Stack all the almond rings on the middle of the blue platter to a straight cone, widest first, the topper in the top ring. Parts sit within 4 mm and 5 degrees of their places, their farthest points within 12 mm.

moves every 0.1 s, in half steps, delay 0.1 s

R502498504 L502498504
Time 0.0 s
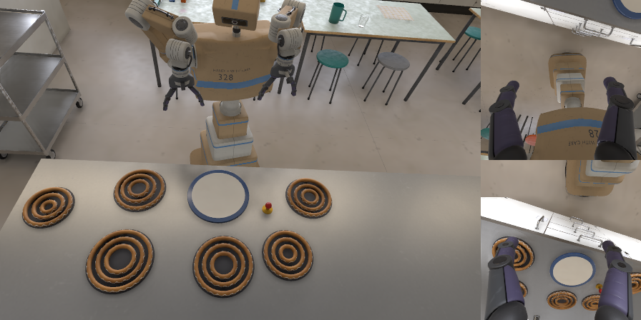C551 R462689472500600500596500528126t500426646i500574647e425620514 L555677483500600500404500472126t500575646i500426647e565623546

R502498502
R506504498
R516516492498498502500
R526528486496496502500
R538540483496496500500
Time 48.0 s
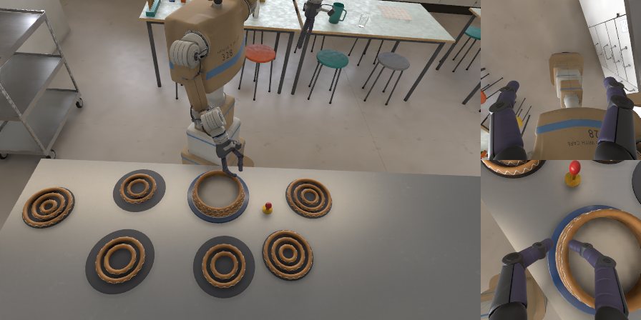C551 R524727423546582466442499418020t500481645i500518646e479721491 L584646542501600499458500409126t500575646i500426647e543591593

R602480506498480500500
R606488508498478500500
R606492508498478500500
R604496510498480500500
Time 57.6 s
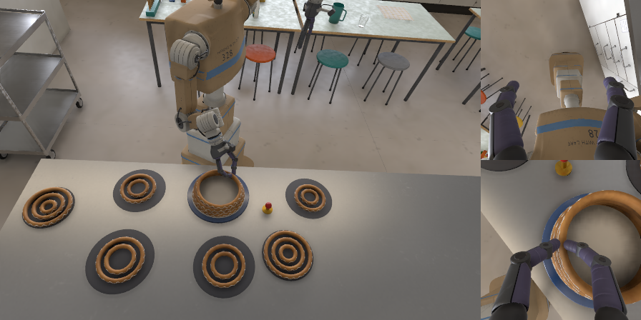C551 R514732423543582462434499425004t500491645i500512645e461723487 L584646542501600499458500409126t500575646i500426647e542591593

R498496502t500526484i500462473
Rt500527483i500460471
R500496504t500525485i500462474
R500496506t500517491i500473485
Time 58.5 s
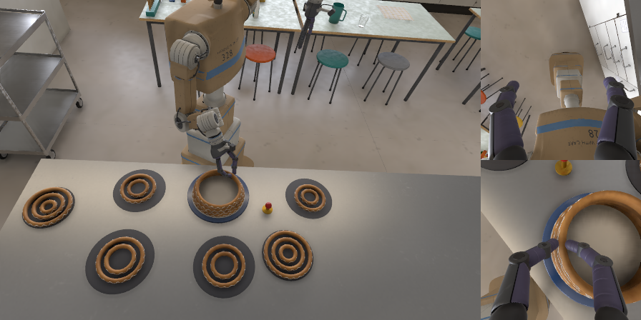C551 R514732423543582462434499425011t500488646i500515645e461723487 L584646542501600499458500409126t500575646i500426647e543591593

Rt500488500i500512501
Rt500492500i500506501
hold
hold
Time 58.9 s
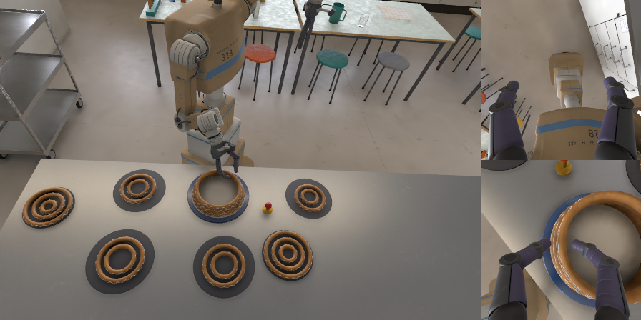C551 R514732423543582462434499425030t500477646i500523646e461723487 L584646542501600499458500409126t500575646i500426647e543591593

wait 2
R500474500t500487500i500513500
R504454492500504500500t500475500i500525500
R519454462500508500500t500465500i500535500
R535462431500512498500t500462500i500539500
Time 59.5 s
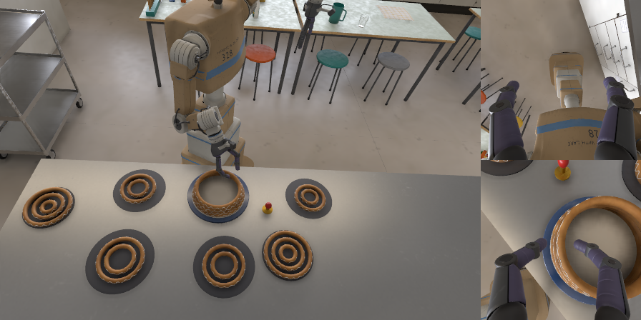C551 R515727421542582461433499426061t500460646i500537647e461720479 L584646542501600499458500409126t500575646i500426647e543591593

R545472413502514498500t500472500i500530500
R545482409500516500500i500518499
R545488407498516500500t500494499
R545490405498516500500
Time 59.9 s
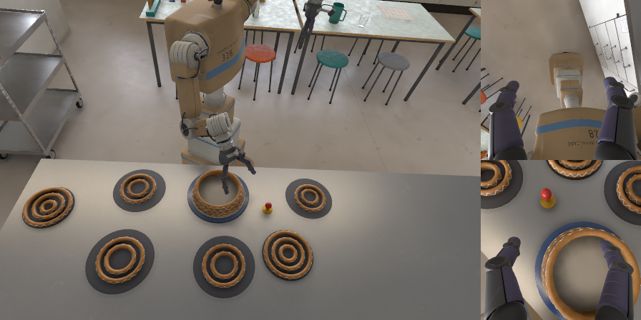C551 R524723402538582457425500433126t500427646i500573647e476714467 L585646542501600499458500409126t500575646i500426647e543591594

R545496403500518498500
R541500403498518498500
R542506401498516500500
R537512407498516500500
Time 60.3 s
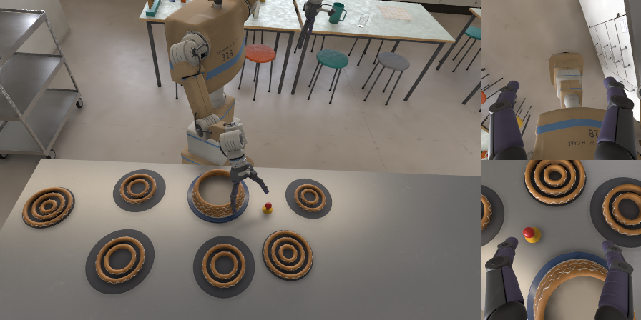C551 R533723380533582454418501443126t500425646i500573647e494701459 L584646542501600499458500409126t500575646i500426647e542591594

R527522430498514500500
R515528454496510500500
R506520480
hold
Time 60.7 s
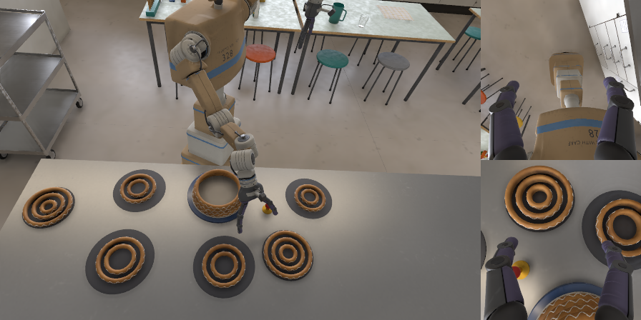C551 R538728366529582451413501450126t500425646i500573647e500693456 L584646542501600499458500409126t500575646i500426647e542591594

hold
hold
B500499501
B505492507
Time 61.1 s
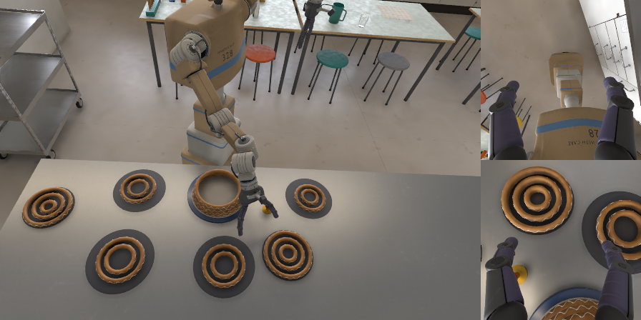C551 R539729366529582450413500450126t500425646i500573647e501693456 L584646542501600499458500409126t500575646i500426647e542591594

B512479516
B519466525
B524459530
B526457532
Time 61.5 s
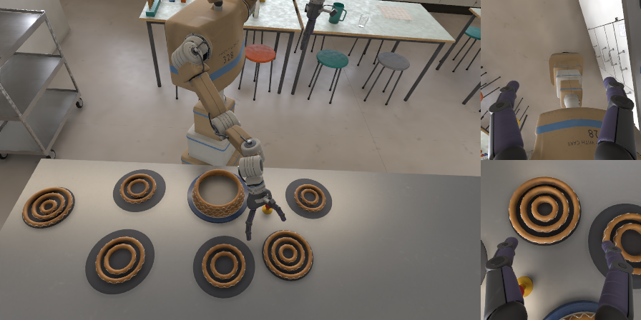C551 R551728358531582452416500446126t500425646i500573647e510693443 L587646537501600499463499407126t500575646i500426647e542591582

B523461528
B516472520
B507487509
hold
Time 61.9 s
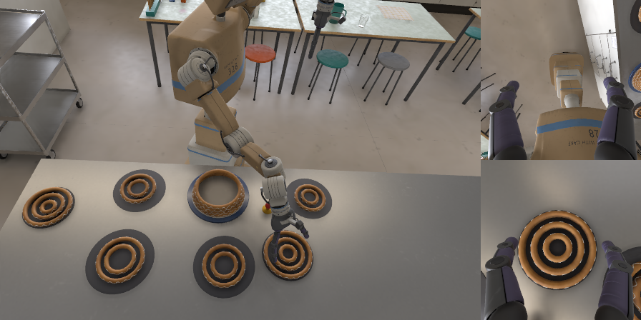C551 R568730345535582455420500440126t500425646i500573647e518694431 L591646525501600500470500405126t500575646i500426647e542590574

hold
hold
hold
hold
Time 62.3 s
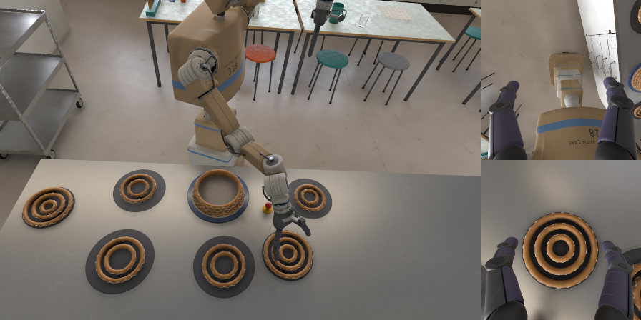C551 R567728347535582454420500440126t500425646i500573647e518693431 L590645528501600499470499405126t500575646i500426647e542591572

hold
hold
hold
Rt500497498i500505498
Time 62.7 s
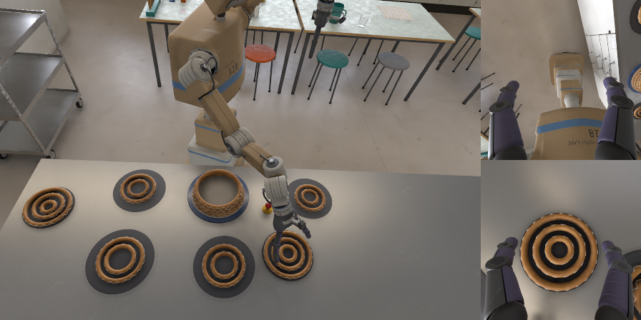C551 R567729346535582454420500440126t500425646i500573647e518693431 L591646527501600499470500405126t500575646i500426647e542591573

Rt500488493i500514493 L498500502
Rt500479486i500523487
R498496502t500477483i500525484
Rt500484487i500518487
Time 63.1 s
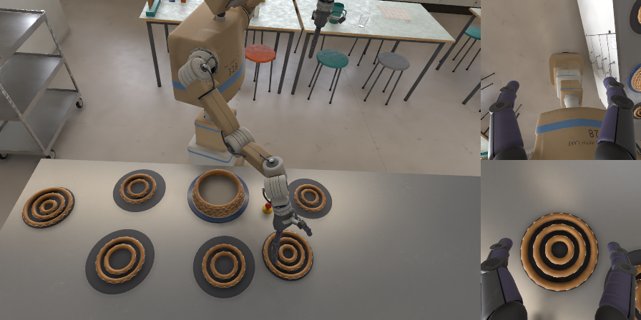C551 R567729346535582454420500440126t500410636i500589639e518693431 L591646527501600499470500405126t500575646i500426647e543591572

hold
hold
hold
R498514504
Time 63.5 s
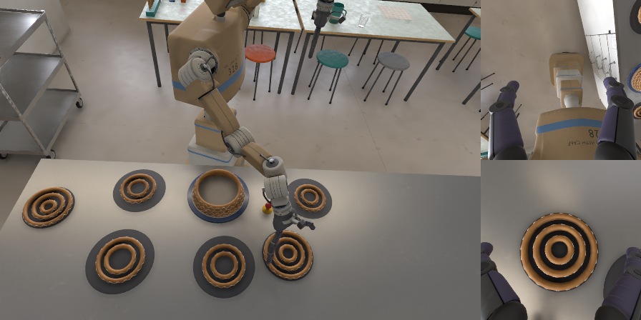C551 R567729346535582454420500440126t500399627i500601629e518693431 L591646527501600499470500405126t500575646i500426647e543591573

R498534504
R498544504
R498544504
R498544504
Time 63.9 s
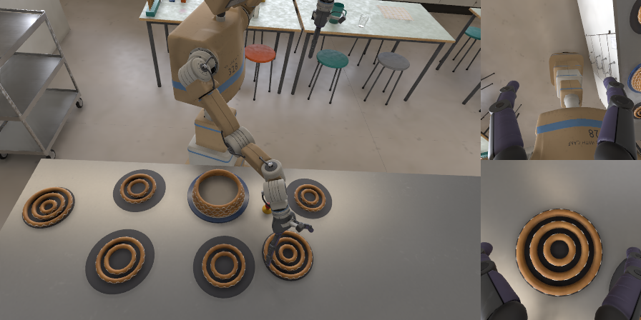C551 R567736346535582454420500440126t500399626i500601629e518695433 L591646527501600499470500405126t500575646i500426647e543591573

R498538502
R498532502
R498526504t500506505i500493504
R498514504t500512510i500487508
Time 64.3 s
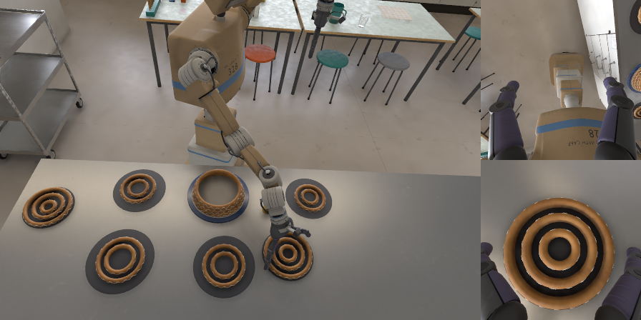C551 R567745346535582454420500440126t500399627i500601629e518696433 L591646527501600499470500405126t500575646i500426647e543591573

R498504504t500512510i500487508
Rt500501501i500498502
Rt500502501i500494504
Rt500506503i500487507
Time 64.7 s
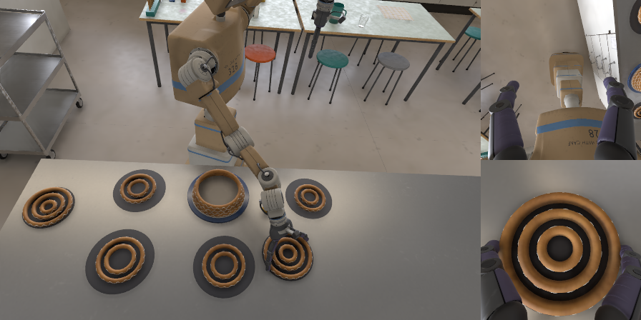C551 R567747346535582454420500440126t500406633i500593635e518696434 L590646527501600499470500405126t500575646i500426647e543591572

Rt500510505i500482509
hold
Rt500513508i500480509
R498494504
R498476504t500512507
R498456506i500482508
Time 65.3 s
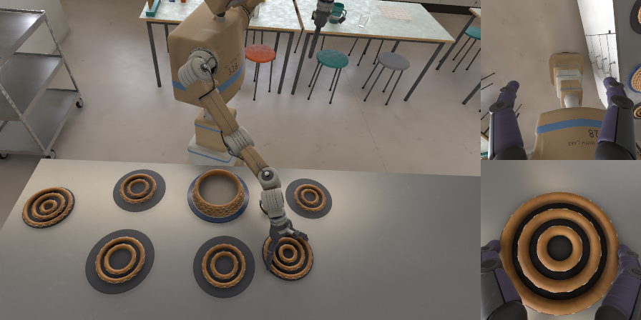C551 R567746346535582454420500440126t500408635i500590636e518696434 L591646527501600499470500405126t500575646i500426647e543591572

R498434518500494500500
R497424538500490500500
R497430566500486500500
R499442590500486500500
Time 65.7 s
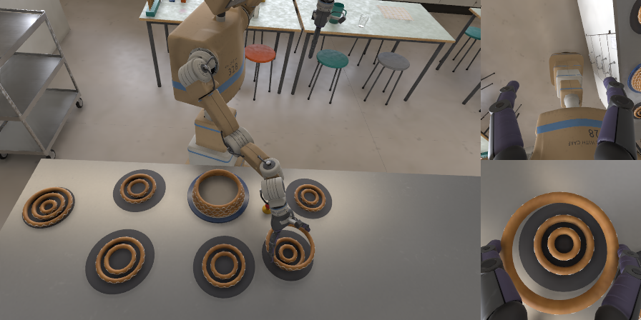C551 R567732354538582456424500435126t500409635i500589636e517699437 L591646527501600499470500405126t500575646i500426647e542591573

R500456604500484500500
R502466610500484500500
R500474610502484500500
R500480612502482502500
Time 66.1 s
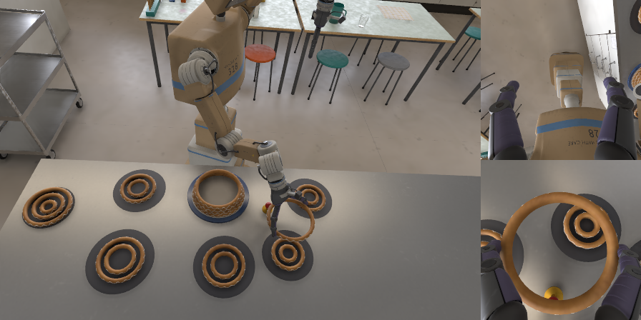C551 R568725376542581460432500427126t500409635i500589636e506709439 L591646527501600499470500405126t500575646i500426647e543591572

R500484612502482502500
R500488612502484500500
R498494614502484500500e458516499
R498500610502484500500e464514503
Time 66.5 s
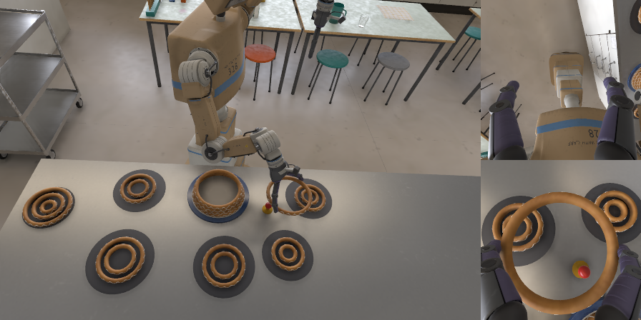C551 R568723400546582466441499419126t500409635i500589636e493712436 L590646527501600499470500405126t500575646i500426647e543591572

R499510590502486500500e476510508
R499516568502488500500
R499510538
hold
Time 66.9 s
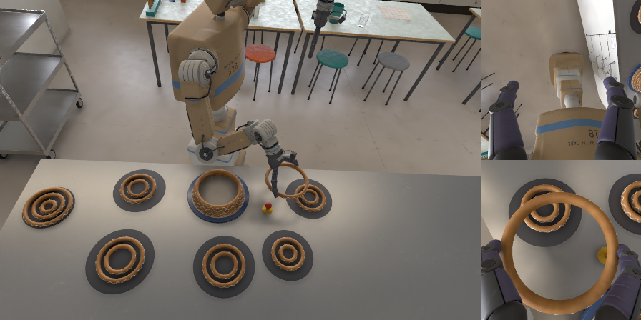C551 R569726414549582470447500415126t500409635i500589636e489714437 L590646527501600499470500405126t500575646i500426647e543591572

hold
R498496502
hold
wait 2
R498496502
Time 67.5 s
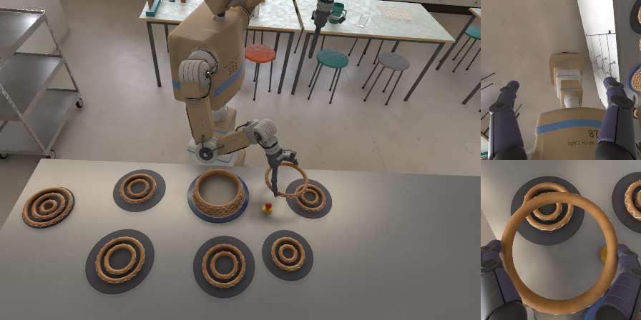C551 R568726414549582470447500415126t500409635i500589636e489714438 L591646527501600499470500405126t500575646i500426647e543591572

hold
R498496502
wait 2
B497499498
B486496492
B472491483
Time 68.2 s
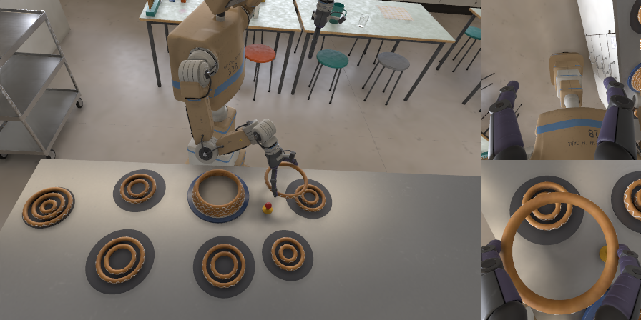C551 R566727413548582470447500415126t500409635i500589636e485714438 L589646526500600499469500405126t500575646i500426647e541591572

B458487474
B449485469
B444484466
B443483465
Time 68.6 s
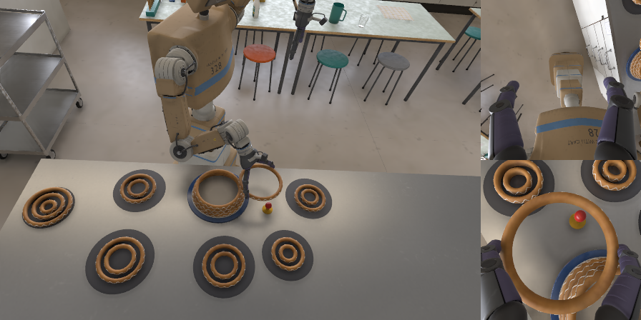C551 R532726408546582466440500420126t500409635i500589636e455714439 L565645518501600499461500408126t500575646i500426647e522590569

B447484468
B456486473
B467490480
B483495490
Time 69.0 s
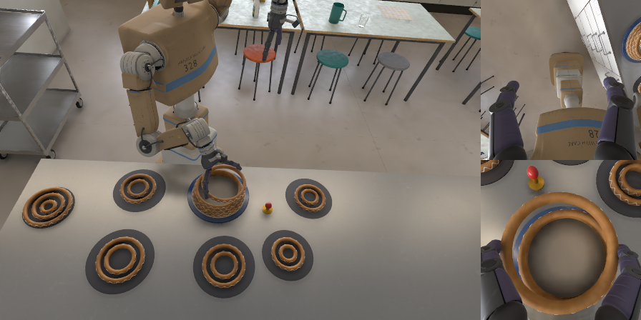C551 R502726405543582462434501425126t500409635i500589636e429714443 L543645513501600499454500411126t500575646i500426647e505591566

hold
hold
hold
hold
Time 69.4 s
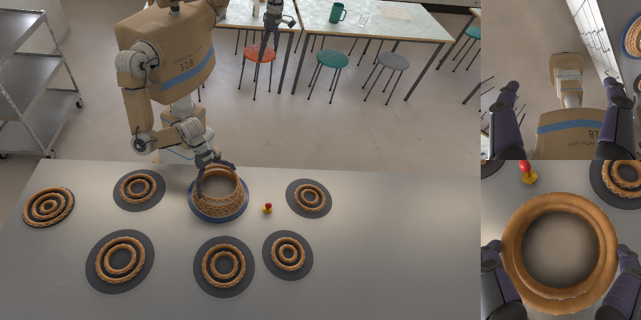C551 R501726405542582462433500426126t500409635i500589636e427714443 L544646513500600499453500412126t500575646i500426647e504591566

L488494504
hold
hold
hold
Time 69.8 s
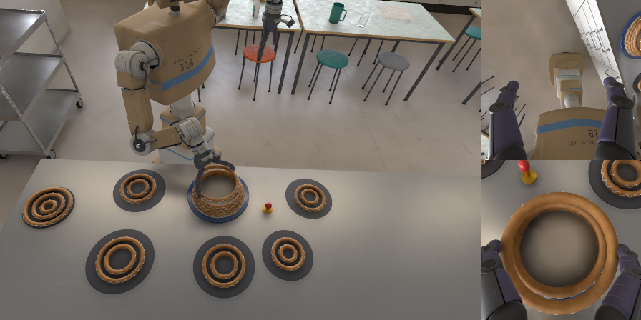C551 R500726405543582462433500426126t500409635i500589636e426714443 L542646513501600499453500412126t500575646i500426647e503591566

hold
hold
R502510502
R506524500
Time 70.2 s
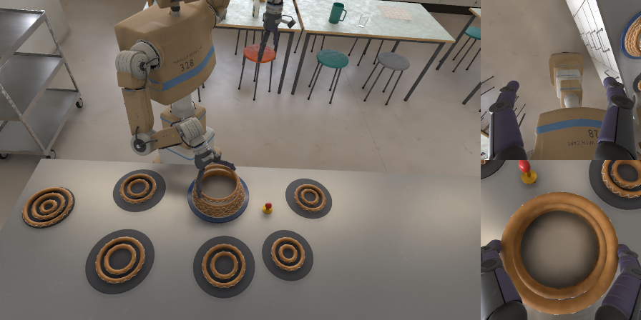C551 R501727405543582462433500426126t500409635i500589636e427715444 L542646512501600499453500412126t500575646i500426647e503591566

R506526500
R502518502t500508504i500487506
Rt500503501i500496502
Rt500499499i500501499
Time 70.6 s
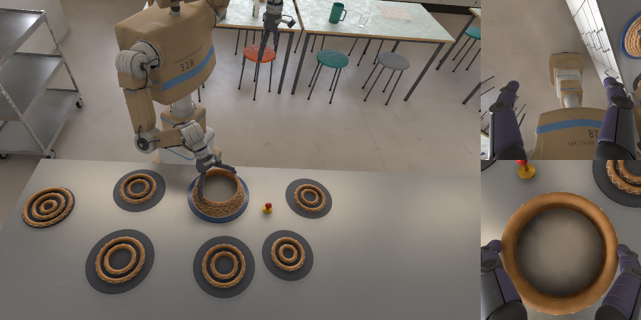C551 R502732405543582462433500426126t500408634i500590636e428717449 L543646513501600499453500412126t500575646i500426647e503591566

R498496502t500497498i500504498
Rt500495496i500505497
Rt500492493i500510494
Rt500494495i500507496
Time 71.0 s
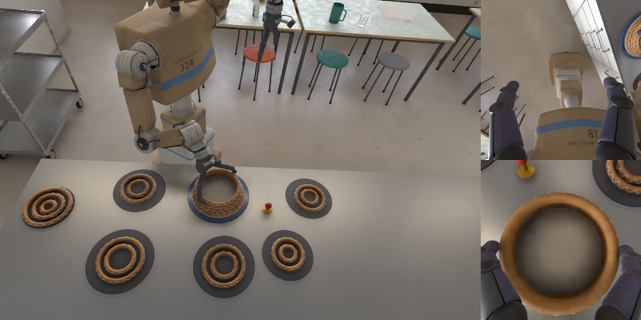C551 R502732405543582462433500426126t500403630i500595633e428717449 L542646512501600499453500412126t500575646i500426647e503591566

Rt500497497
hold
hold
R498474502500502500500t500501501
R490454498500504500500t500503503i500495504
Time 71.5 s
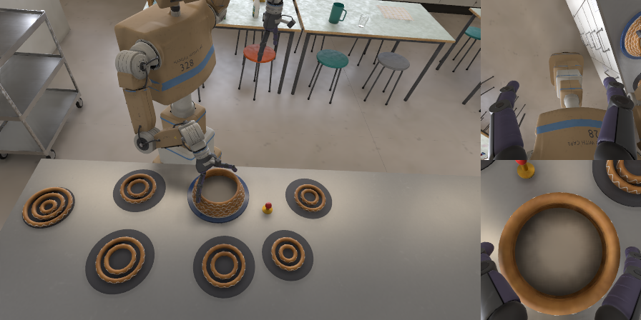C551 R502730405542582462433500426126t500400627i500600630e427716447 L542646513501600499453500412126t500575646i500426647e503591566

R460452483500514500500t500501501i500499500
R430462471500522500500t500504503i500494504
R411472463500526500500t500500501i500501499
R405482465500526502500t500500501i500500499
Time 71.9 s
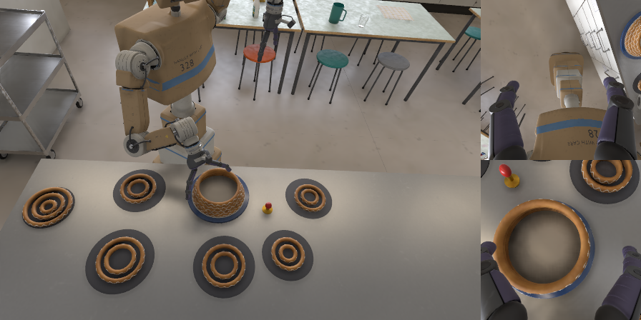C551 R489723399537582456423500436126t500403630i500596633e418711437 L542646512501600499453500412126t500575646i500426647e503591566

R401488464500528502500i500501499
R401490466500530502500
R400492468500530500500
R398496470500528500500i500501499e428478497
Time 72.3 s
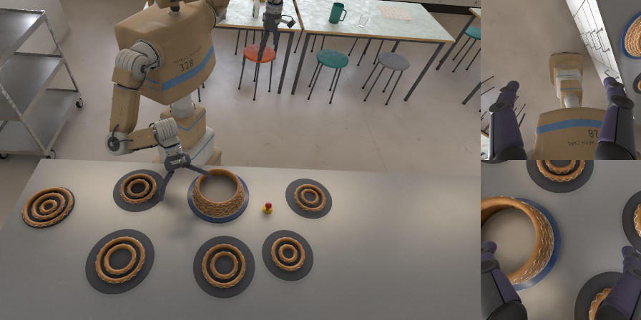C551 R468721391527582450412501453126t500402630i500597632e402707435 L542646512501600499453500412126t500575646i500426647e504591566

R398498474498528502500e432478503
R394498474498530502500e436480511
R394500476500530502500
R394500478500530502500
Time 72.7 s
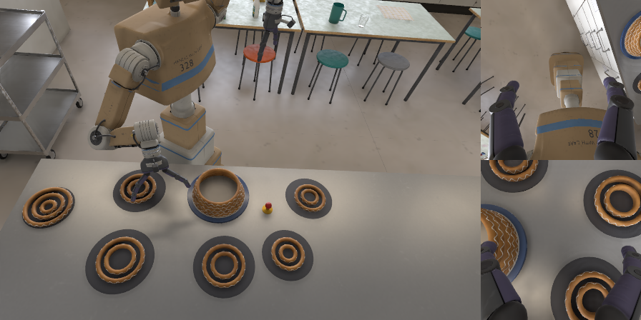C551 R446721385517582445404501471126t500402630i500596633e389704438 L542646513501600499453500412126t500575646i500426647e504591566

R392502482500530502500
R394502484500528502500
R392504486500530504500e469506542
R392506488498530504500e479514546
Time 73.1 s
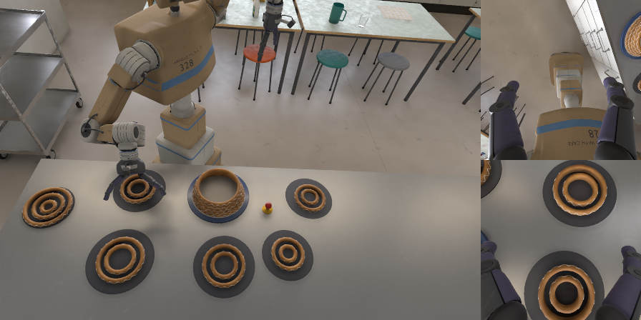C551 R424722381505582443400501491126t500402630i500596633e380704445 L542646513501600499453500412126t500575646i500426647e504591566

R392506490498530502500
R392506492500530502500
R392508496500530502500e501518538
R392510498500530502500e509522536
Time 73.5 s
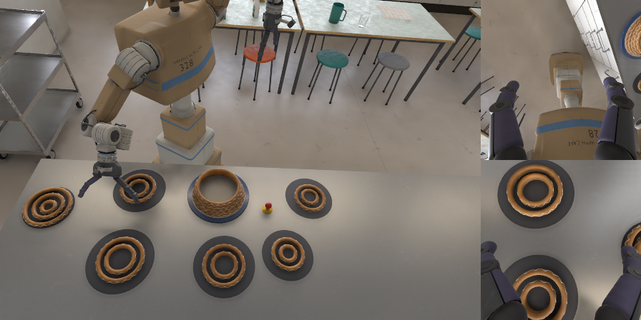C551 R401723378494582443401501512126t500402630i500596633e378707454 L542646512501600499453500412126t500575646i500426647e504591566

R390510500500530502500e510518528
R390510502500530502500e518520522
R394512506500528502500e520518516
R390514510500530502500e518512510
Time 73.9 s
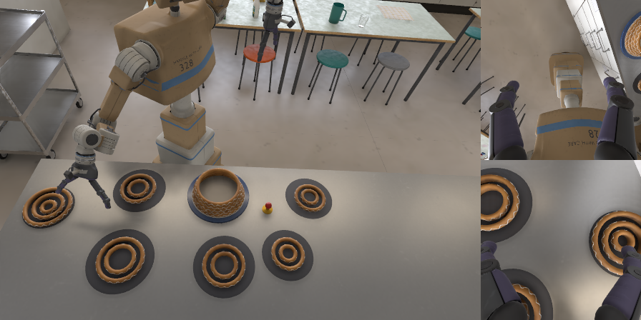C551 R378725378482582446405501532126t500402630i500596633e382711459 L542646513501600499453500412126t500575646i500426647e504591566

R394516512500530502500e514508502
R392518514500530502500
R392522518500530502500
R400524520502528502500
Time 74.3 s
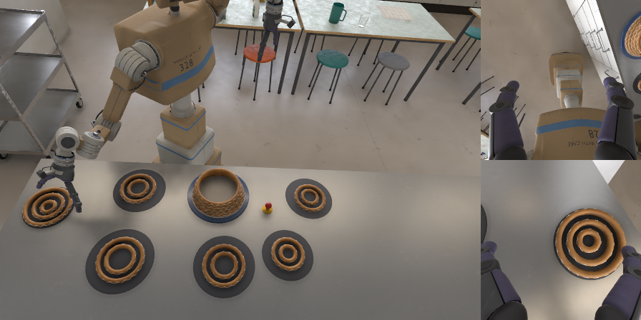C551 R356729380471582450414501551126t500402630i500596633e386713458 L542646513501600499453500412126t500575646i500426647e504591566

R420530521502524502500
R444532517502520502500
R472522512
R490508508
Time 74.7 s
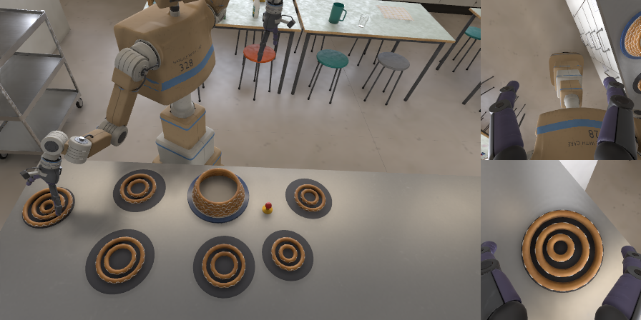C551 R343735383465582455421500562126t500402630i500596633e392714454 L542646512501600499453500412126t500575646i500426647e504591566

hold
hold
hold
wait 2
R500498502
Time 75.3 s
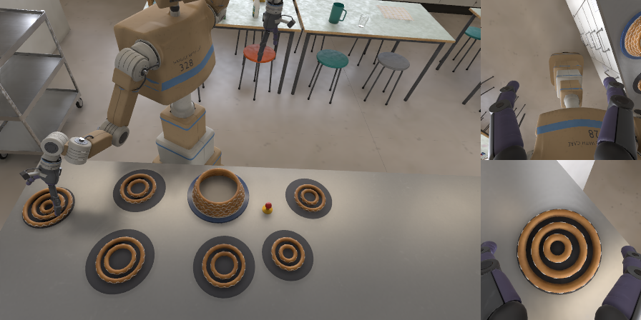C551 R343735384464582456422499562126t500402630i500596633e392715454 L542646512501600499453500412126t500575646i500426647e504591566

hold
hold
hold
R500512502498500500500
R500530502
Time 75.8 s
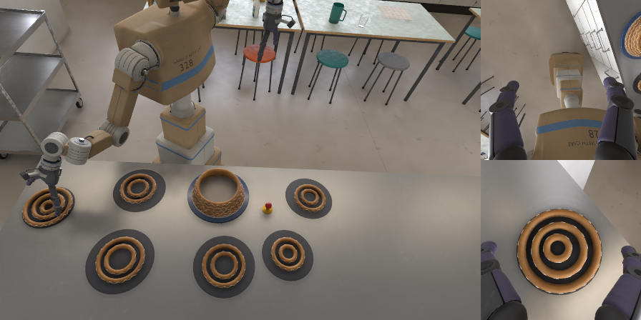C551 R343735383464582455422499562126t500402630i500596633e395715453 L542646513501600499453500412126t500575646i500426647e504591566

R500536502
R500534504
R498530504
R500524504t500509507i500494504
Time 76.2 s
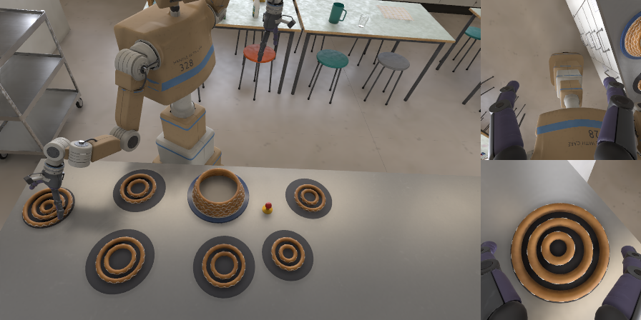C551 R343744383465582455421500562126t500402630i500596633e408716447 L542646512501600499453500412126t500575646i500426647e504591566

R500512504t500515511i500487508
R500504504i500488508
Rt500507505i500493505
R498498502t500503501i500495502
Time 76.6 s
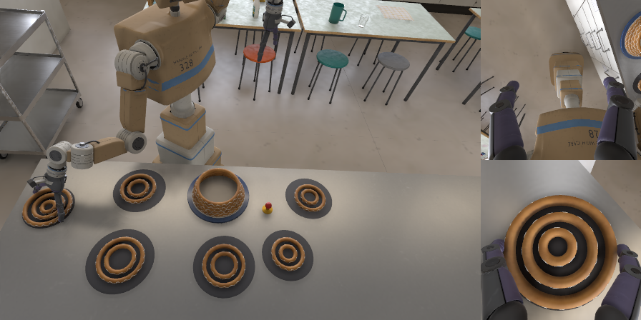C551 R343746383464582455421500562126t500412638i500589637e411716446 L542646513501600499453500412126t500575646i500426647e504591566

Rt500507503i500488505
Rt500513505i500480508
Rt500514507i500479509
hold
R500496502
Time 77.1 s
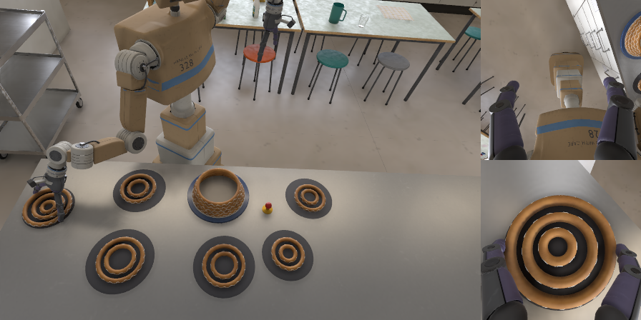C551 R343746383464582455422500562126t500413639i500587638e411716446 L542646513501600499453500412126t500575646i500426647e504591566

R498478502i500481508
R502458502
R520440498498492500500
R544434493498482500500
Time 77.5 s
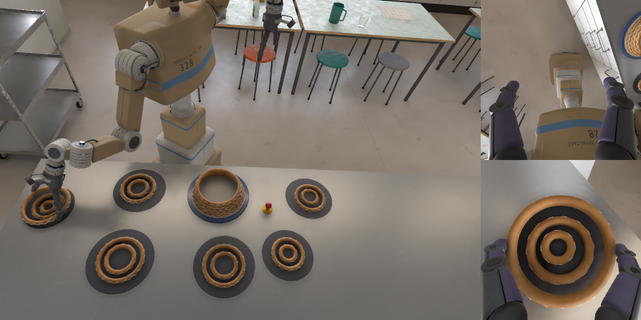C551 R345739383465581454420500560126t500414639i500587638e401716451 L542646512501600499453500412126t500575646i500426647e504591566

R570442489500474498500e427492543
R590450487500470498500
R602460488500470498500
R608466490500470498500
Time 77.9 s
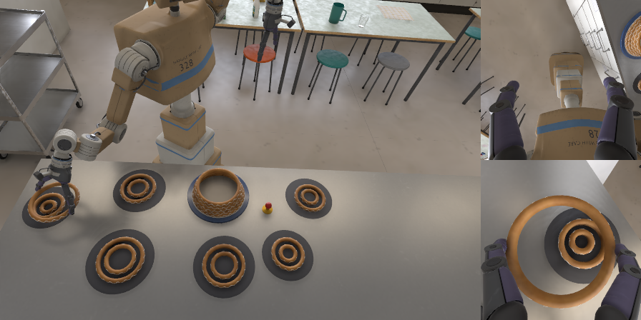C551 R362729380474582448410500544126t500414639i500587638e387714459 L542646513501600499453500411126t500575646i500426647e504591566

R610472494500470498500
R610476498500470498500
R612478500500468498500
R608480504500470498500
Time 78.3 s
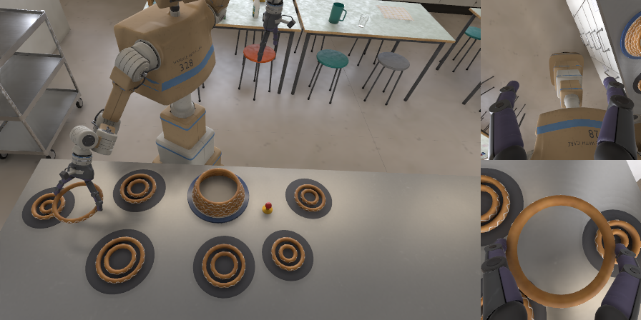C551 R385725378485582445403499525126t500414639i500587638e383712460 L542646513501600499453500412126t500575646i500426647e504591566

R612480506498470498500
R612480508498470498500e504494476
R610482510500470498500e510494470
R610486512500470498500e518498468
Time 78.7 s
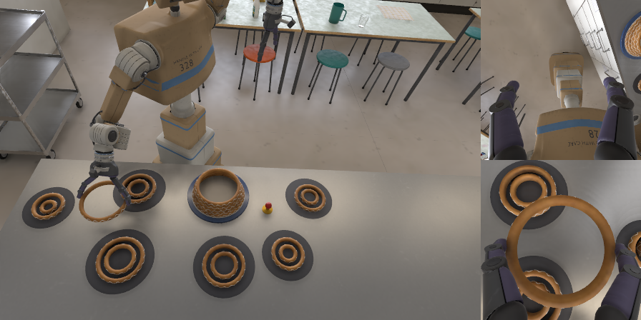C551 R409722379497582443400499504126t500414639i500587638e383711455 L542646513501600499453500412126t500575646i500426647e504591566

R610486514500468498500e526500468
R610486518500468498500e533502466
R612486520500470498500
R612488522498470498500
